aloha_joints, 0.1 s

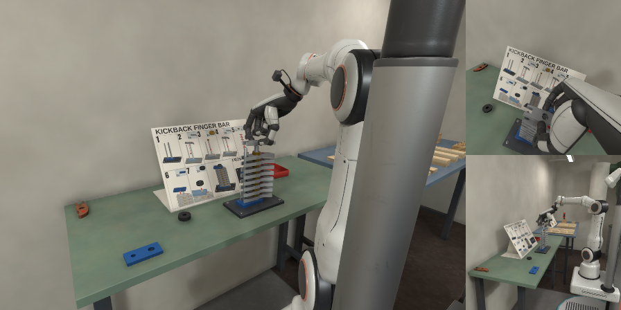R joints 38 -10 101 11 84 -61, 495 -145 226, -2 31 -95, 100 -2 -3, 14, tips 24 41 155, 26 90 157, 9 64 89, -14 61 80, -31 59 72. Torso joints 275. Base. Camera -156 380 451, 79 -53 -30, -55 -84 2
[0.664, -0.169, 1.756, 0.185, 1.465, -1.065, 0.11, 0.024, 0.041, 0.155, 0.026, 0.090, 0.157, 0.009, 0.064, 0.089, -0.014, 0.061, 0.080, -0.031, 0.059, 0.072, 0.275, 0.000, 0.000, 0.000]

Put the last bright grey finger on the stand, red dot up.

[0.663, -0.171, 1.789, 0.205, 1.429, -1.072, 0.00, 0.027, 0.059, 0.149, 0.029, 0.071, 0.147, 0.009, 0.064, 0.089, -0.014, 0.061, 0.079, -0.031, 0.059, 0.072, 0.275, 0.000, 0.000, 0.000]
